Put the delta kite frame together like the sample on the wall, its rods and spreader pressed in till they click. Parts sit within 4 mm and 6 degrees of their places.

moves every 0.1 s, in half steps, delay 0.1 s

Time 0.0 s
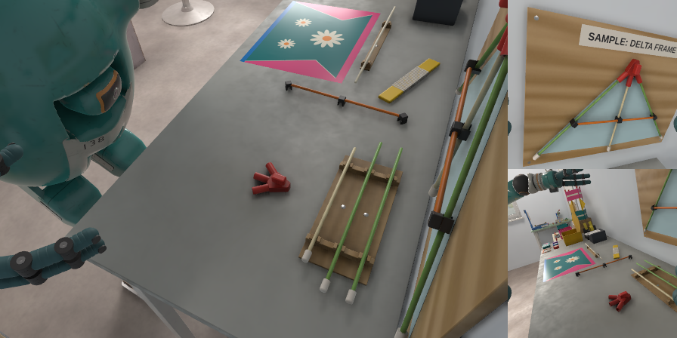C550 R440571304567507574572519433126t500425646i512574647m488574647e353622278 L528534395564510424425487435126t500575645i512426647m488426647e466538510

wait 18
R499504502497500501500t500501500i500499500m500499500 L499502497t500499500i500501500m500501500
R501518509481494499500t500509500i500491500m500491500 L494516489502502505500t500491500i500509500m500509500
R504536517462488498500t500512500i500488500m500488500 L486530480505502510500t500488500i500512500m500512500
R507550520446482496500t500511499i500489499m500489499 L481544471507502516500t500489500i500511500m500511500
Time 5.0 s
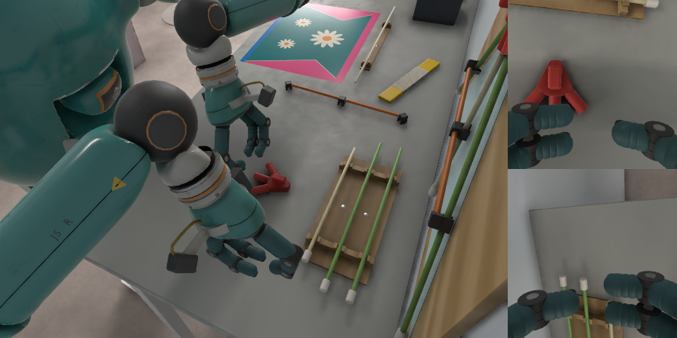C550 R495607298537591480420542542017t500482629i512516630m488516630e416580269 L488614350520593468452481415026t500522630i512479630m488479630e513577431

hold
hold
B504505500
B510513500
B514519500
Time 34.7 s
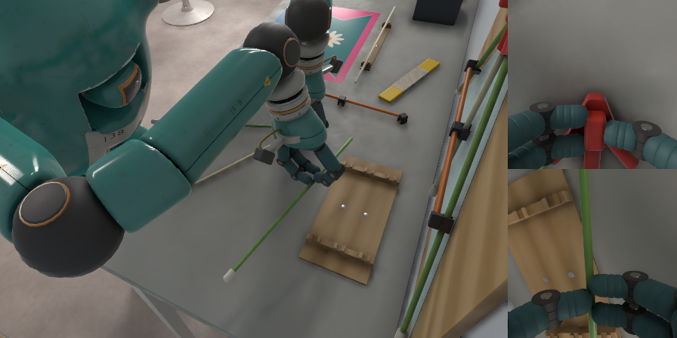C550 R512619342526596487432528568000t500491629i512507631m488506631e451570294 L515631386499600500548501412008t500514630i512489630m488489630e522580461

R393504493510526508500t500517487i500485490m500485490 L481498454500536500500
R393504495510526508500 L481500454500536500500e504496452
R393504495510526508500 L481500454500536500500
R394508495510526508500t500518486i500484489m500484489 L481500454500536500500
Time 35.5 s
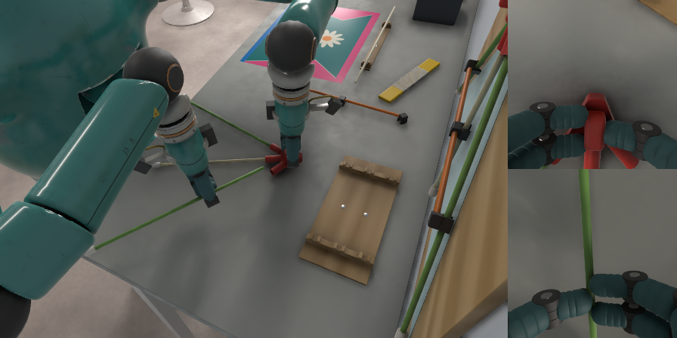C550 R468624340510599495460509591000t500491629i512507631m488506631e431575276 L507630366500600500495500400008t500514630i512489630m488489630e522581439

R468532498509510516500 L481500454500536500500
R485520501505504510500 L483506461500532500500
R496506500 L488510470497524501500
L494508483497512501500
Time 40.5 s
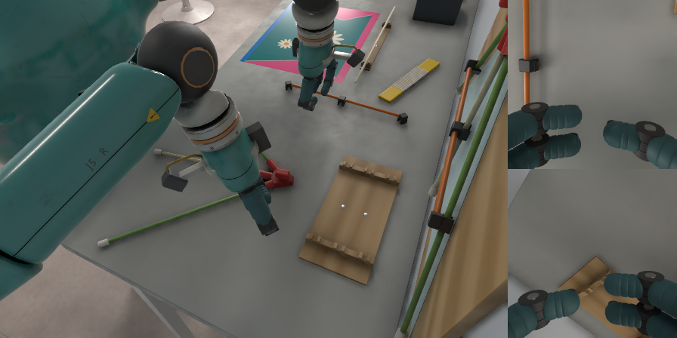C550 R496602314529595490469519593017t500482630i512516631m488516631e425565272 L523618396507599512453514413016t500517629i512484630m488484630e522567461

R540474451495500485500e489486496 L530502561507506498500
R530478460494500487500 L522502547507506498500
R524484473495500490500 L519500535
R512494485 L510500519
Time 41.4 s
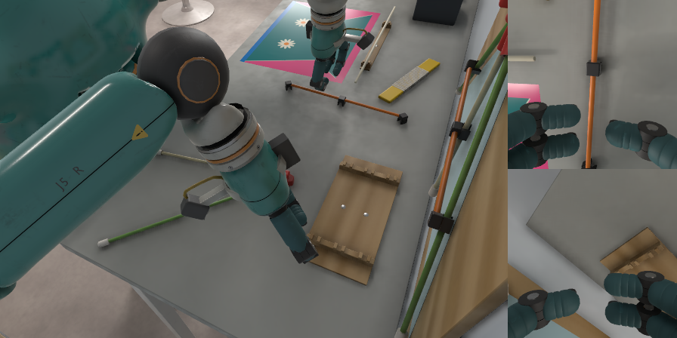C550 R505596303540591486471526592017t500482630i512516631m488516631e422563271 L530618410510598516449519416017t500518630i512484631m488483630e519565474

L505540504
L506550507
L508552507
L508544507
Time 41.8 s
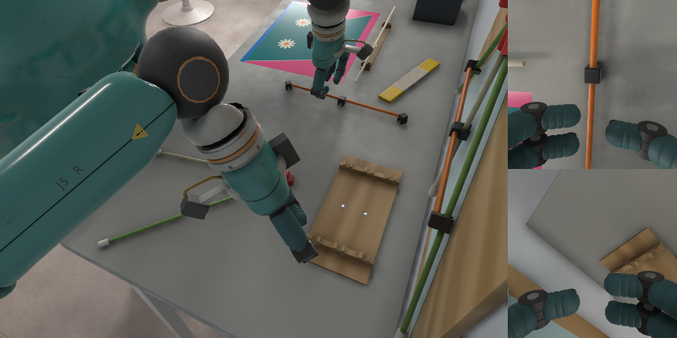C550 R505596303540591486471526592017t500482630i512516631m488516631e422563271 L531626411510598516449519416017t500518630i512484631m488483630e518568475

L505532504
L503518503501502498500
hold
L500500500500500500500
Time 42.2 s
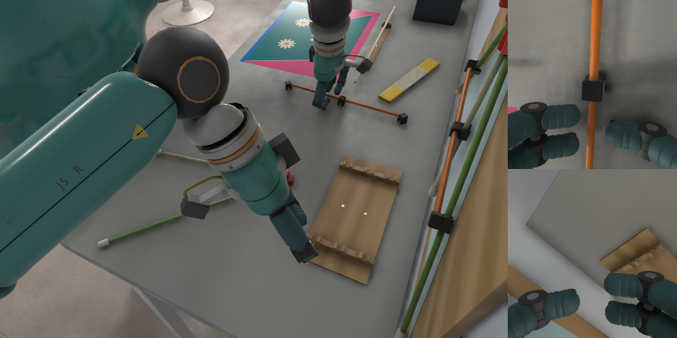C550 R505596303540591486471526592017t500482630i512516631m488516631e422563271 L532633412510598516448519417017t500518630i512484631m488483630e518571476

Lt500495500i500504500m500504500
Lt500494500i500505500m500505500
Li500505500m500505500
Lt500496500i500505500m500505500
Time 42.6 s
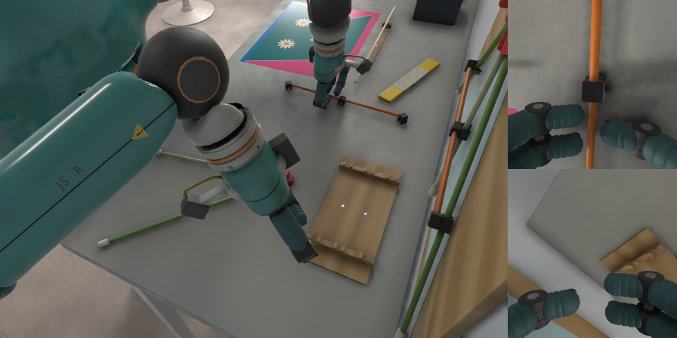C550 R505596303540591486471526592017t500482630i512516631m488516631e422563271 L532633412510598516448519417009t500513630i512487631m488487630e518571476

Lt500497500i500505500m500505500
Lt500497500i500505500m500505500
Lt500501500i500501500m500505500
Lt500498498i500502499m500501499
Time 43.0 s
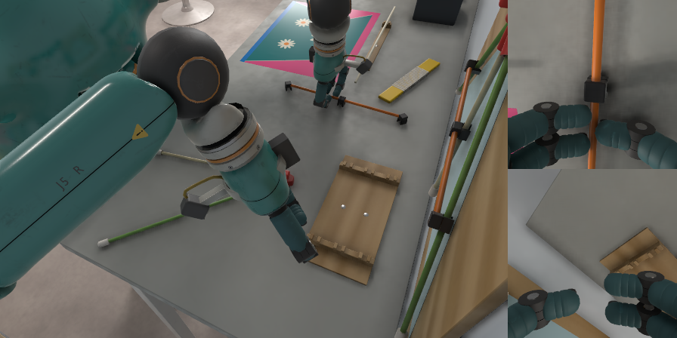C550 R505596303540591486471526592017t500482630i512516631m488516631e422563271 L532633412510598516448519417002t500511630i512492631m488492631e518571476

Lt500493495i500505496m500504497
Lt500489492i500509494m500507494
Lt500489492i500509494m500508494
Lt500489493i500510495m500509495
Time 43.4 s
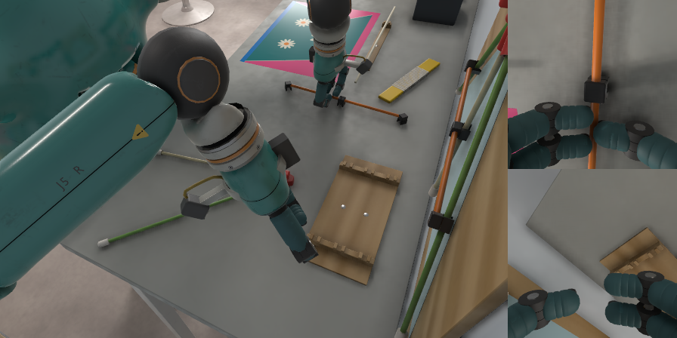C550 R505596303540591486471526592017t500482630i512516631m488516631e422563271 L532633412510598516448519417000t500509628i512493630m488493629e518571476

Lt500491495i500508496m500507496
Lt500494497i500506497m500505498
Lt500496498i500504498m500503499
L500498500t500499500i500502499m500501500
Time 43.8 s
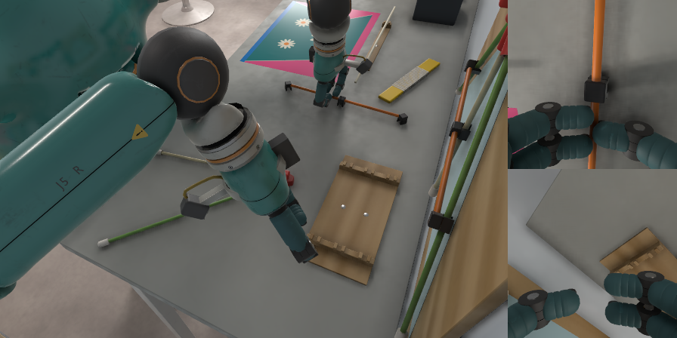C550 R505596303540591486471526592017t500482630i512516631m488516631e422563271 L532633412510598516448519417000t500509628i512493630m488493629e518571476

L500482500
L500462500
L497442497500498500500t500498499m500502499e500472500
L488436491500492500500t500497499i500503499e502466490
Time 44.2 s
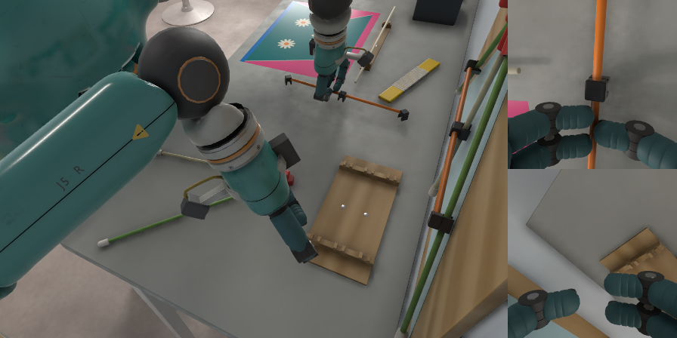C550 R505596303540591486471526592017t500482630i512516631m488516631e422563271 L532627412510598516448519417000t500510629i512493630m488493630e518569476

L463452473497474501500m500503499e508480475
L439476453494454500500t500496498i500504499
L425494445494444500500t500495497i500504498m500504498
L422498442496440500500i500505498m500505498
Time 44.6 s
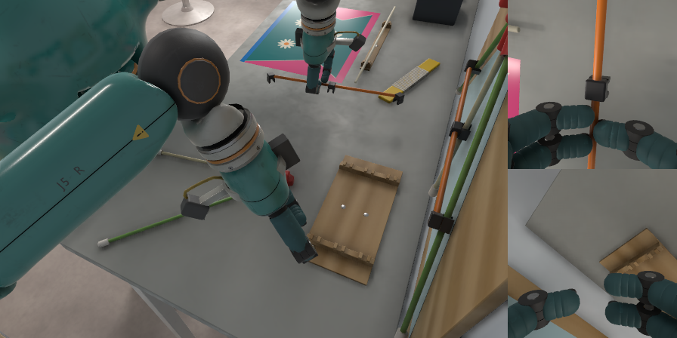C550 R505596303540591486471526592017t500482630i512516631m488516631e422563271 L522618404506599515470516406000t500510629i512493631m488493630e520565471

L422500442497440503500t500494496i500505497m500505497
L420500441497438503500t500493496i500506497
L420500441497438501500m500506497
L421502444499440502500e505504431
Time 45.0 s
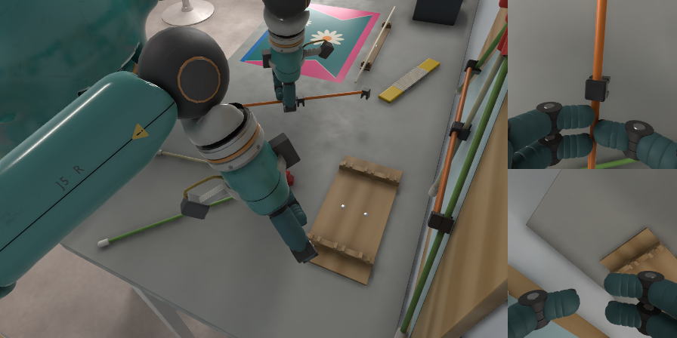C550 R505596303540591486471526592017t500482630i512516631m488516631e422563271 L504618392498599514515514402000t500509629i512493631m488493630e523568457

L419502443500440504500t500492495i500507496m500507496e503502432
L422500442501438503500
L420500441503438503500t500490494i500508495m500508495
L422502442503440503500
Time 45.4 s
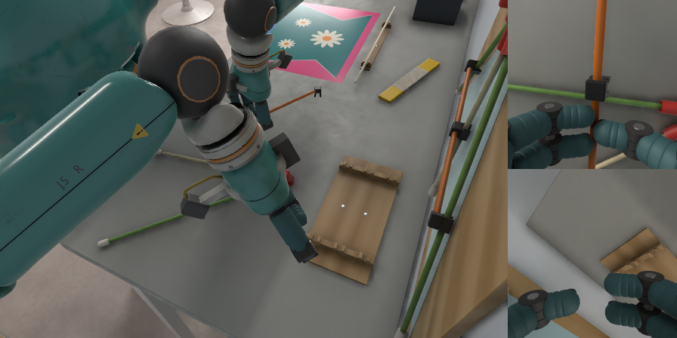C550 R505596303540591486471526592017t500482630i512516631m488516631e422563271 L486619379490599512557515419000t500509629i512493631m488493630e523569441

L425502445503442503500
L428500448505446504500t500489493i500509494m500509494
L436504454505452504500
L449508461505460504500
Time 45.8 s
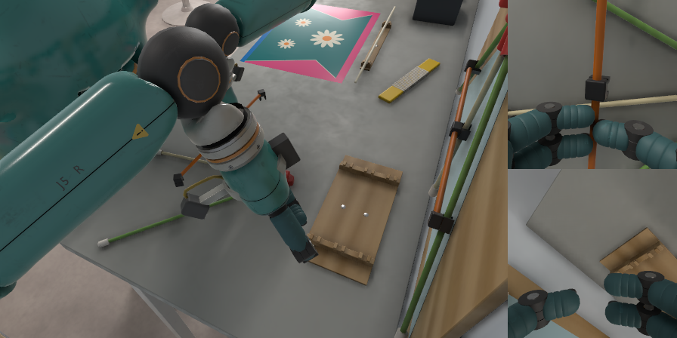C550 R505596303540591486471526592017t500482630i512516631m488516631e422563271 L469619367482598510584520450000t500509630i512493631m488493630e520570425

L467518474503472503500t500488492i500511494m500510494
L483526489502486501500
L493520497t500487491i500511493m500511493
hold
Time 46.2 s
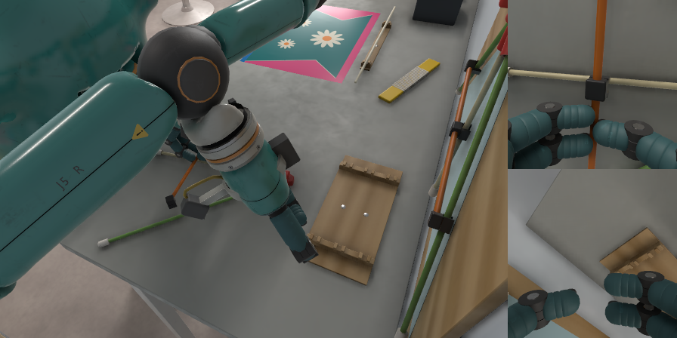C550 R505596303540591486471526592017t500482630i512516631m488516631e422563271 L463623362479597509591522466000t500509630i512493631m488493631e517572417

hold
Lt500486490i500512492m500512492
L501502498499500502500
L501514496500498504500t500484489i500513491m500513491
L502524494504498506500
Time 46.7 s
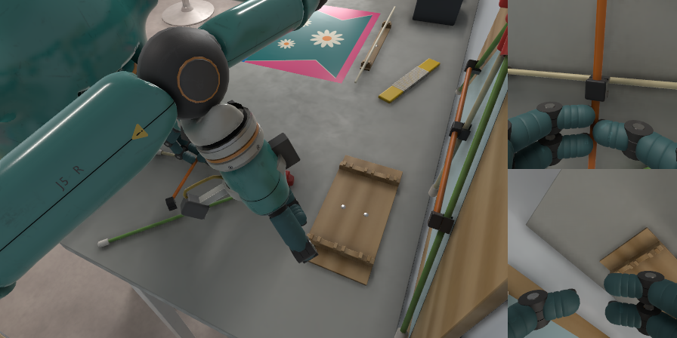C550 R505596303540591486471526592017t500482630i512516631m488516631e422563271 L463624362478597509591523466000t500509630i512493631m488493631e517573417

L500526496t500484488i500514491m500514491
L499524497502498501500
L500518500t500483488i500515490m500515490
L500512500
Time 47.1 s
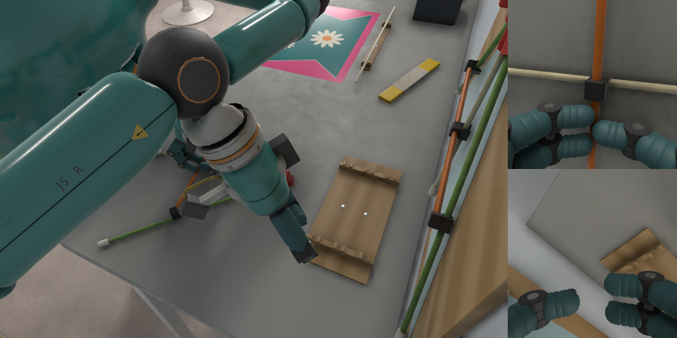C550 R505596303540591486471526592017t500482630i512516631m488516631e422563271 L463629361476597510591526468000t500509630i512493631m488493631e517577417

L500510500t500483487i500516489m500516489
L500510500
L500512500t500482486
L500516500i500517488m500517488
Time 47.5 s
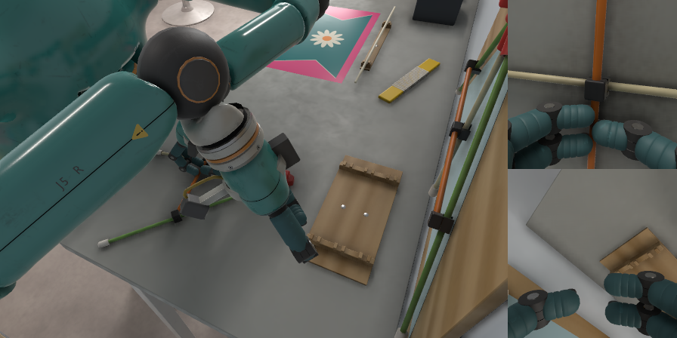C550 R505596303540591486471526592017t500482630i512516631m488516631e422563271 L463632361476597510591526468000t500509630i512493631m488493631e517578417

L500520500t500481485
L500526500
L500526500t500480484i500518488
L500524500502500501500
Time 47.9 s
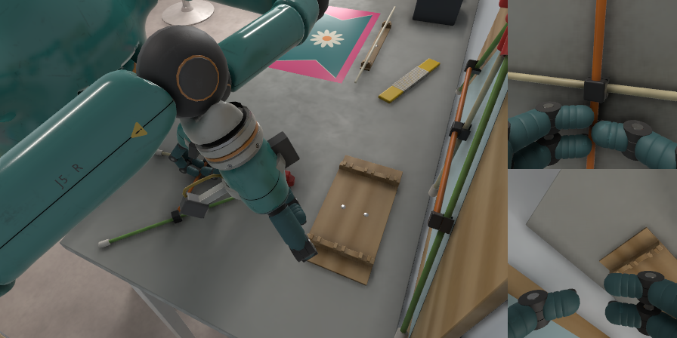C550 R505596303540591486471527592017t500482630i512516631m488516631e422563271 L463633361476597510591526468000t500508628i512493630m488492629e517579418

hold
hold
L499512502
L500500500
L500490500e501486496
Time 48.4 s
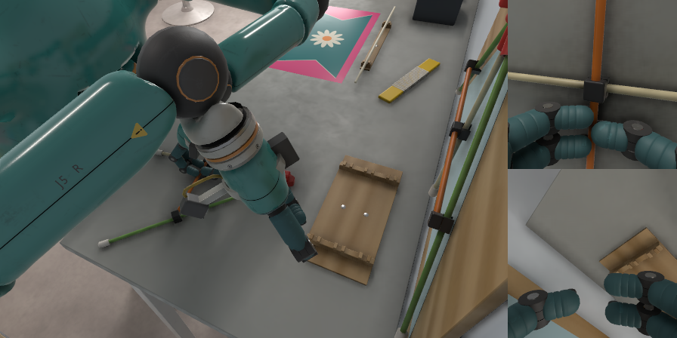C550 R505596303540591486471526592017t500482630i512516631m488516631e422563271 L463633361476597510591526468000t500508628i512493630m488492629e517579418

L500482500
L499486502
hold
hold
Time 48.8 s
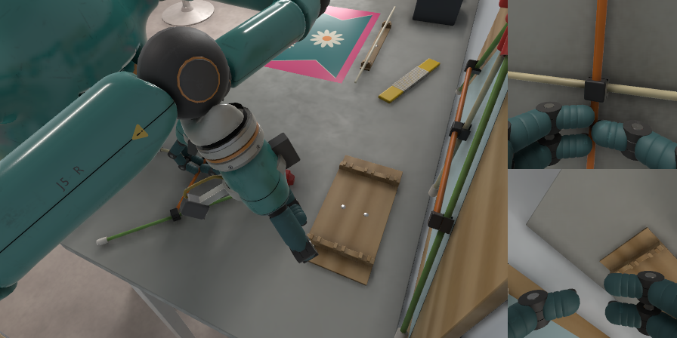C550 R505596303540591486471526592017t500482630i512516631m488516631e422563271 L463630361476596510591526468000t500508629i512493630m488493630e517577417

hold
hold
L498508499
L498514499t500485489i500514492m500514492
L500510500t500494497i500505498m500505498
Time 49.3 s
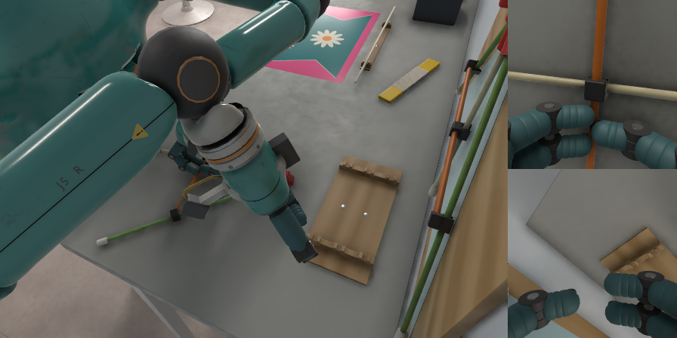C550 R505596303540591486471526592017t500482630i512516631m488516631e422563271 L463631361476596510591526468000t500508629i512493631m488493630e517577417

Lt500501500i500499500m500499500
Lt500502500i500498500m500498500
Lt500503499i500497499m500497499
L500502500t500504500i500496500m500496500
Lt500507500i500492500m500492500
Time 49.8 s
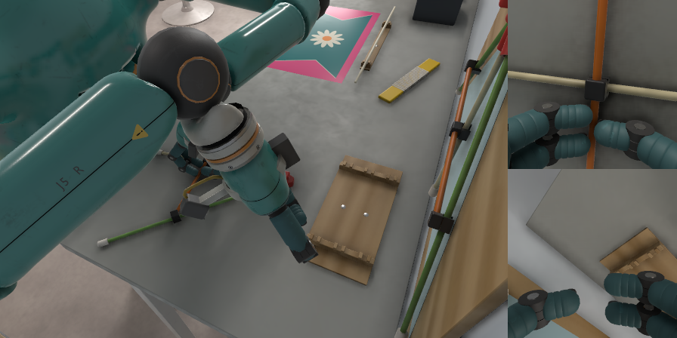C550 R505596303540591486471526592017t500482630i512516631m488516631e422563271 L463632361476596510591526468002t500511629i512491631m488491630e517578417

hold
Lm500496500
hold
hold
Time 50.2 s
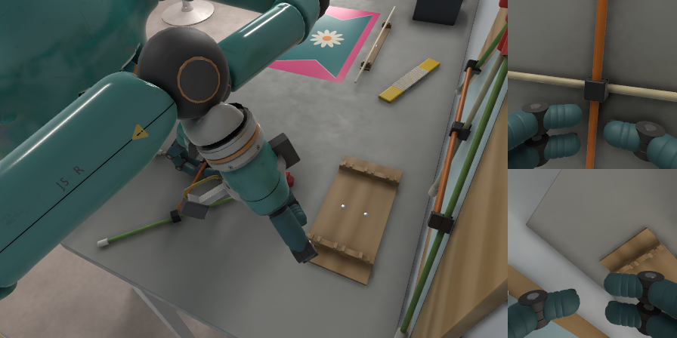C550 R505596303540591486471526592017t500482630i512516631m488516631e422563271 L463632361476596510591526468016t500517629i512484631m488484631e517578417

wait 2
L500496500
L500488500
L502470501
L504450501498500499500t500504500i500496500m500496500
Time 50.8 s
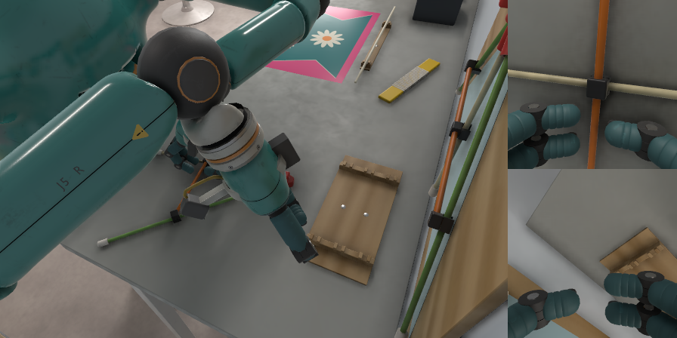C550 R505596303540591486471526592017t500482630i512516631m488516631e422563271 L463630361476596510591526468017t500518629i512484631m488484631e517578417

L510434506494500493500t500512501i500488500m500488500
L520430514488500487500t500514502i500487500m500486500
L532436523483498483500m500490500
L539448528478498479500t500505500
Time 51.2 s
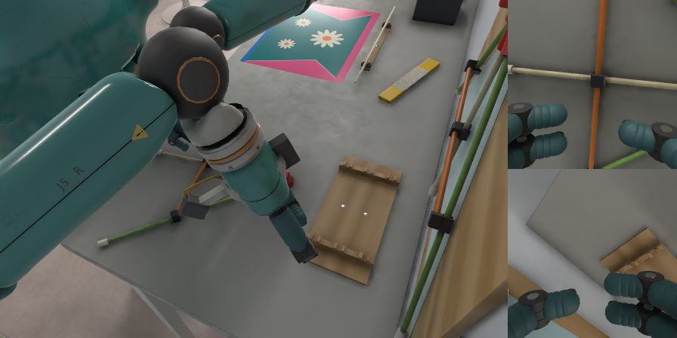C550 R505596303540591486471526592017t500482630i512516631m488516631e422563271 L466616363482598503592518466039t500529631i512473631m488473631e519569420

L540458529477498476500
L540464529477498476500t500500499
L542466529478498474500
L540466529478498474500
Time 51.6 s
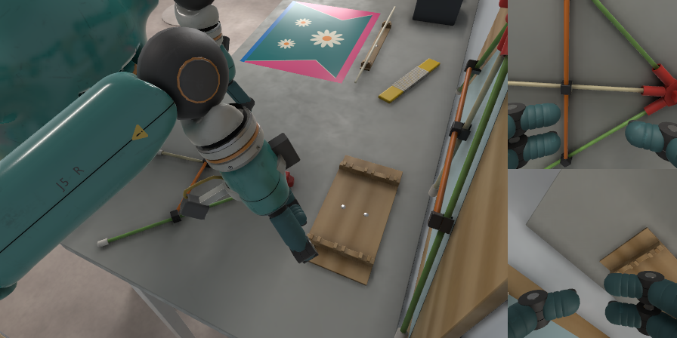C550 R505596303540591486471526592017t500482630i512516631m488516631e422563271 L476607369500599486594495467045t500532630i512470631m488470631e522560433

L540466529477498476500
L539468528478500479500
L533474526482500480500
L525480518487498484500
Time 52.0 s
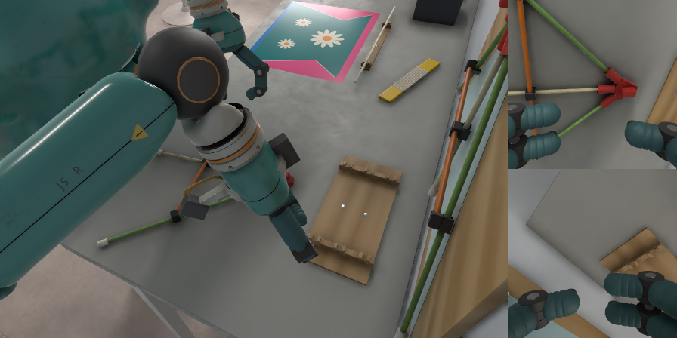C550 R505596303540591486471526592017t500482630i512516631m488516631e422563271 L485600375518593469592473471045t500532630i512470631m488470631e522555447

L513488510492498493500
hold
hold
hold
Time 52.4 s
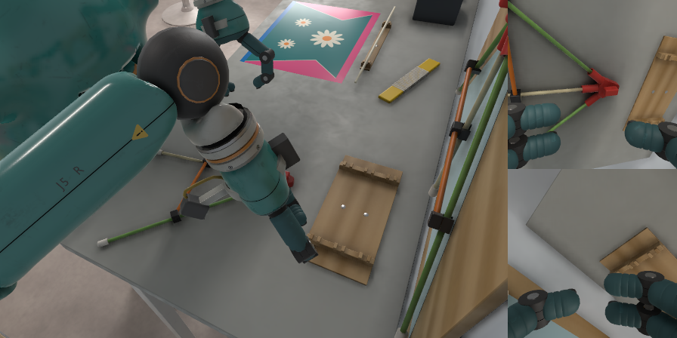C550 R505596303540591486471526592017t500482630i512516631m488516631e422563271 L487597377523591465590466473045t500532630i512470631m488470631e522554454

hold
hold
hold
hold
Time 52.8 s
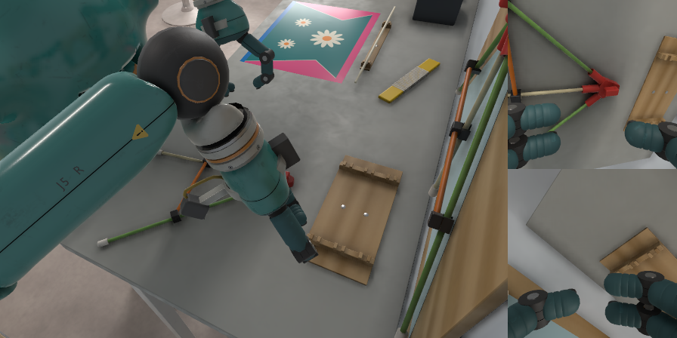C550 R505596303540591486471526592017t500482630i512516631m488516631e422563271 L487597377523591465590467473045t500532630i512470631m488470631e522554453

hold
hold
hold
hold
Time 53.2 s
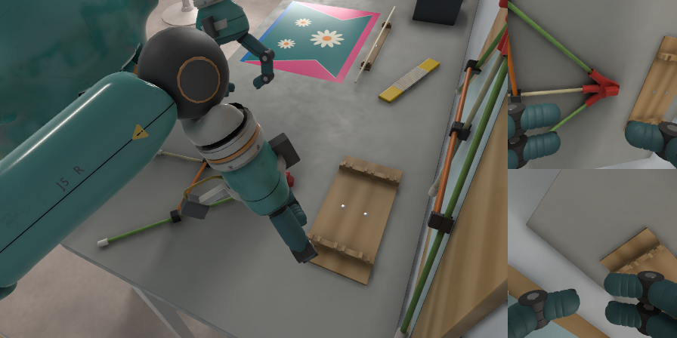C550 R505596303540591486471526592017t500482630i512516631m488516631e422563271 L487597377523591465590467473045t500532630i512470631m488470631e522554453

done
